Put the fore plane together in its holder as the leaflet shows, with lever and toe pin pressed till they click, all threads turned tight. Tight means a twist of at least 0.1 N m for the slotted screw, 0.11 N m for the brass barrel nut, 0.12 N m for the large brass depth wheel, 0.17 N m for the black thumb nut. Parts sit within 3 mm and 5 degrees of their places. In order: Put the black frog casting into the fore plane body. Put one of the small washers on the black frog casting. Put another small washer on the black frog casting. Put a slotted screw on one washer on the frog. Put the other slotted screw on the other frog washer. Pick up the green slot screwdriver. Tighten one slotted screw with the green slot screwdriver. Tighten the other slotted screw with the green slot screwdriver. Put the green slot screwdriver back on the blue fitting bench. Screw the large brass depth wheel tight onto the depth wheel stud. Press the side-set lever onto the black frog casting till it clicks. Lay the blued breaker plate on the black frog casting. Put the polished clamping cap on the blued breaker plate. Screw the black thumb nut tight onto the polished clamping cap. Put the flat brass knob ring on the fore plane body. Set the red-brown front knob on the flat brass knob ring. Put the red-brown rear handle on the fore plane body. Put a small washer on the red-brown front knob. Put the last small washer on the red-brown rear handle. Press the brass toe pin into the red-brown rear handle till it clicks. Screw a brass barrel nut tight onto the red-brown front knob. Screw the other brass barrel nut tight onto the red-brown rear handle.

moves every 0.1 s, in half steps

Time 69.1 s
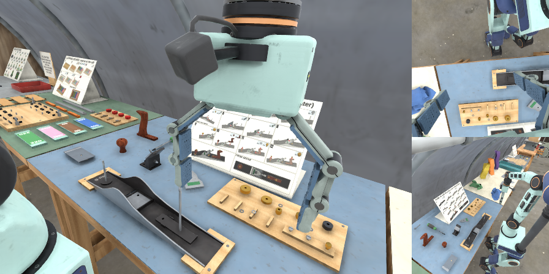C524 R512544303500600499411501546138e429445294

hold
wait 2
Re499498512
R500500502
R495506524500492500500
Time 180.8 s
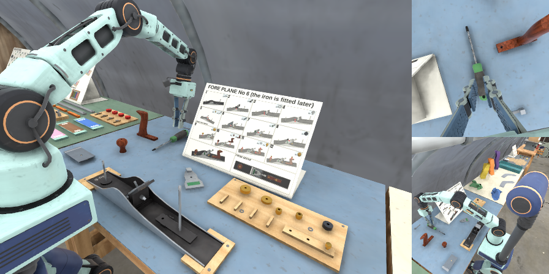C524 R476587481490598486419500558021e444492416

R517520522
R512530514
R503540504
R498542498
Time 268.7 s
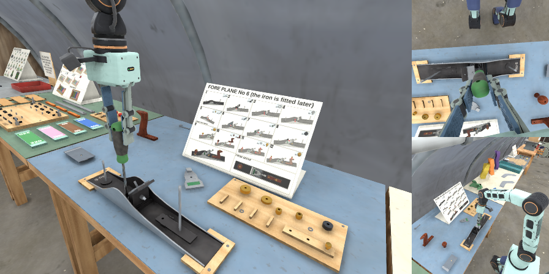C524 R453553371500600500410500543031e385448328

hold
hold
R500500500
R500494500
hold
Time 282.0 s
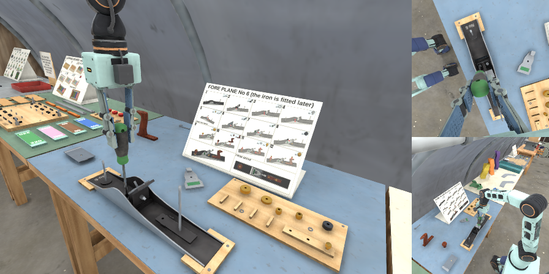C524 R454554369500600500566500575031e383449332

R498504498498604500500
R496504498500606500500
R498504498500606500500
R498504500500606502500
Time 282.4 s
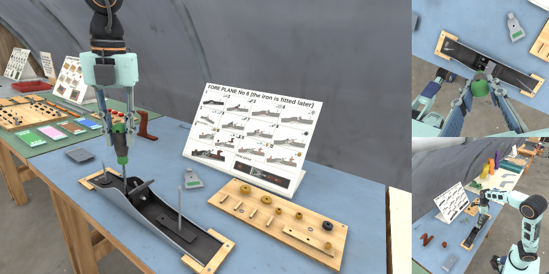C524 R453554369500600500600500496031e381449333

R498504500500598502500e490504519
R498498500500556500500
R500492502500508500500
R502490500500452500500
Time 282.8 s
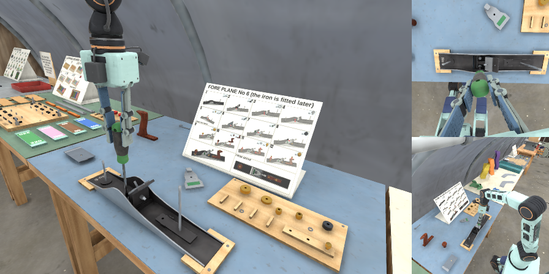C524 R453553369500600500595500469031e379449335

R502494500502406500500
R502496500502386498500
R502498502500384498500
R502500502500384498500
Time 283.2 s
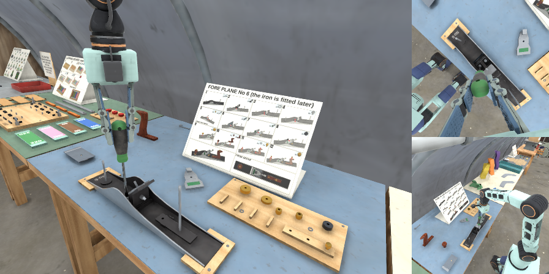C524 R453552369500600500586500552031e381449332

R502500504500384500500
R500500502500384500500
R500500502502382500500
R498500502502384500500
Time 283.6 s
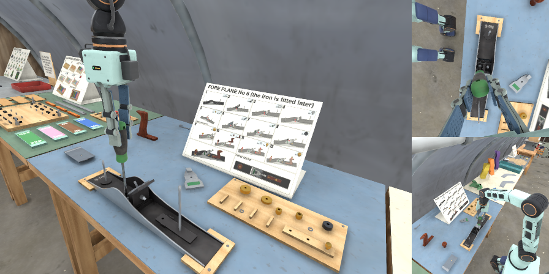C524 R454552370499600500513500599031e383448330

R498500502500384498500
R498500502500386498500
R498500502500382500500
R498500502500382500500
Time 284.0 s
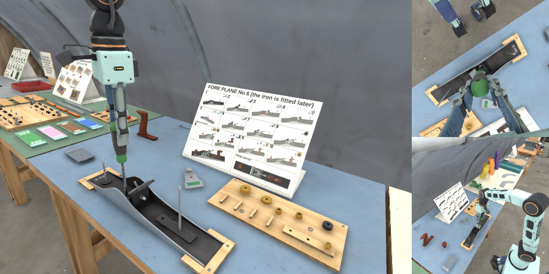C524 R453553370500600500432500573031e384448328

R498500502500390500500
R498500500500430500500
R500502500500472500500
R500508500
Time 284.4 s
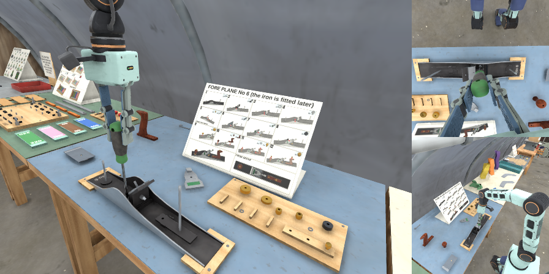C524 R453553370500600499407500538031e384448327

R498510500
R498508500
hold
R500508500
hold
R500506500
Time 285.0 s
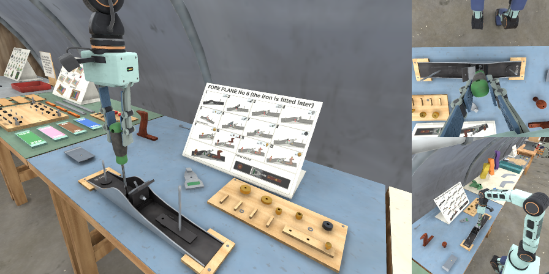C524 R453553370500600499407501538031e385448327

R500500500
R500494500
hold
R500500502
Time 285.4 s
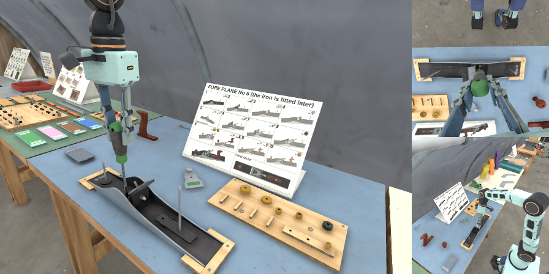C524 R453553370500600499407500538031e384448327

R500508502
R498510502
R498508500
hold
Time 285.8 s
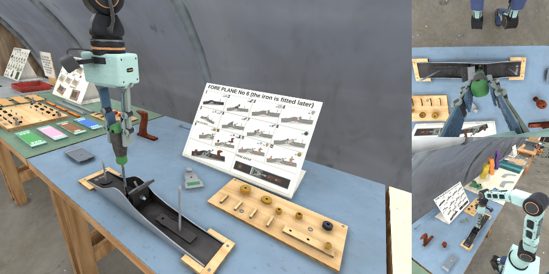C524 R453554370500600500407501538031e385448327

hold
R502504500500544500500
R502504500500588502500
R502504498500602502500
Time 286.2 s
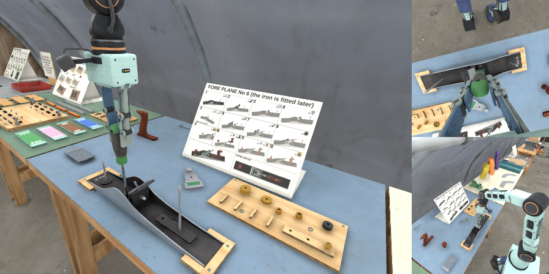C524 R453554370500600500424500565031e385448328

R500504498500604500500
R500504498500606500500e492502513
R502504500500604502500
R502504500500602502500
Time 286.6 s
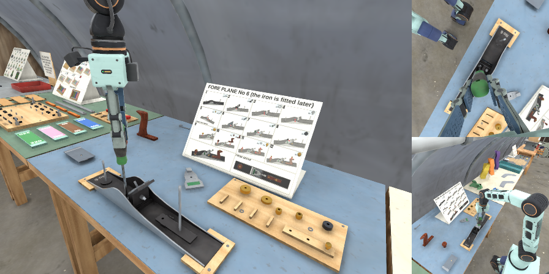C524 R453554370500600500483500599031e383448330

R500504498500604502500
R498504498500606502500
R498504498500604502500
R498504498500606502500
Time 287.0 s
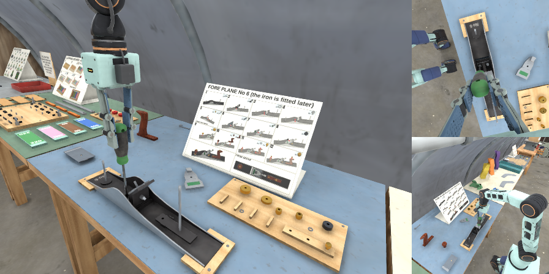C524 R454554370500600500558500581031e382449332

R498504498500606502500
R496504500500604502500
R496506500500604500500
R496506500500604502500e488504519
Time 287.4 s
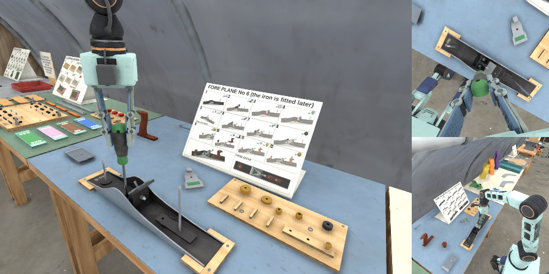C524 R453554369500600500600500506031e380449333

R498504500500596502500
R498498502500560502500
R498492502500510500500
R502490500502452500500
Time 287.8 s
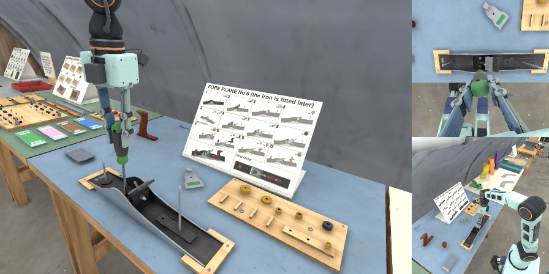C524 R453553369500600500593500464031e379449335

R502494500502406500500
R504498500500386498500
R504498502500386498500
R502498502502384500500
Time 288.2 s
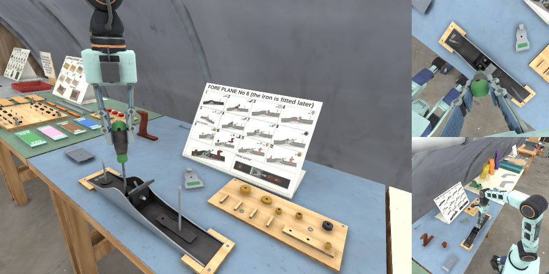C524 R453552369500600500591500542031e381449332

R502500502502384500500
R500500502500382498500
R498500504500386498500
R498500502500384500500
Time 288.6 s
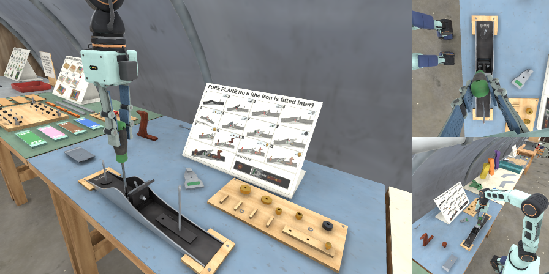C524 R453553370500600500525500597031e383448330

R500500502500382500500
R500500502502384500500
R498500502502382500500
R496500500500382498500
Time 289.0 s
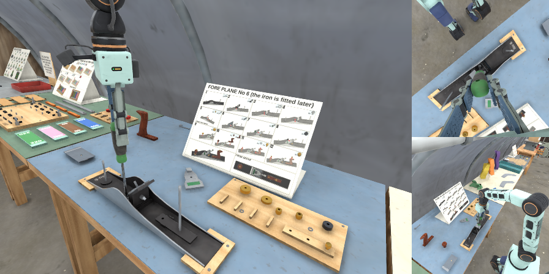C524 R453553370500600500440500580031e384448328

R496500500500394498500
R498500500500430500500
R500502500500474500500
R500508502500494500500
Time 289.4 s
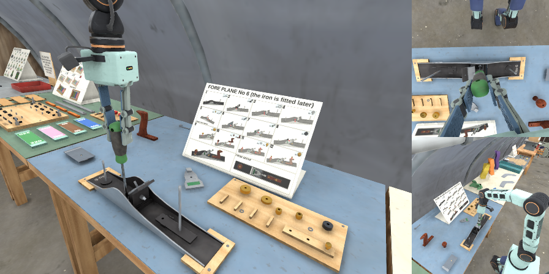C524 R453553370500600500408500538031e384448327

R500510500
R500506500
hold
R500504500
hold
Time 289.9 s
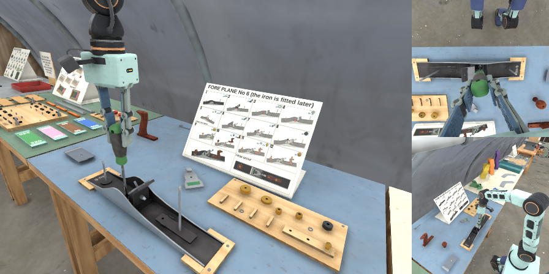C524 R453554370500600500407500537031e384448327

R500504500500508500500
R502504500500540500500
R502506500500576500500
R502506500500592500500
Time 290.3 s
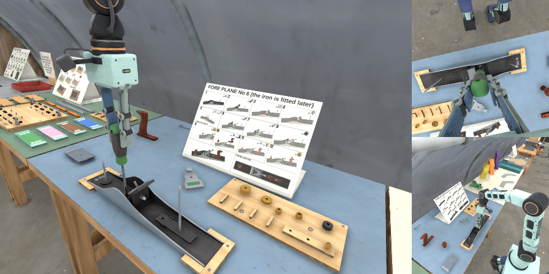C524 R453554370500600500422500563031e384448328

R502506500500596500500e494504515
R502506498500596502500
R500506500498596502500
R500506498500596502500
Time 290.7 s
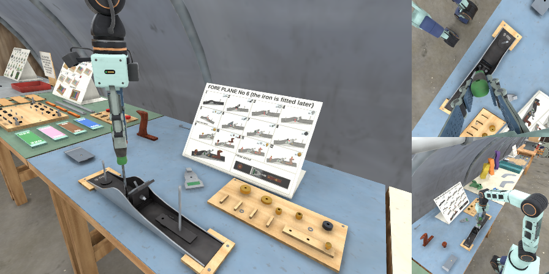C524 R453554370500600500483500599031e383449330

R500506498500596500500
R498506498500596502500
R498506498500598502500
R498506498500598502500
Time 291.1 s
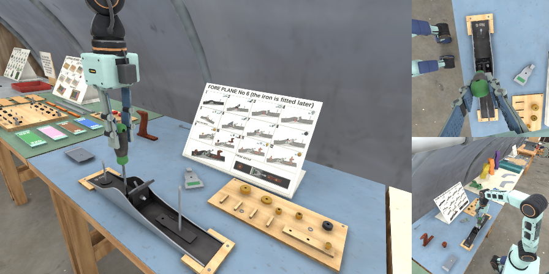C524 R454554370500600500553500585031e382449332

R498506500500596502500
R498506500500596502500
R498506500500596502500
R496508500500596502500
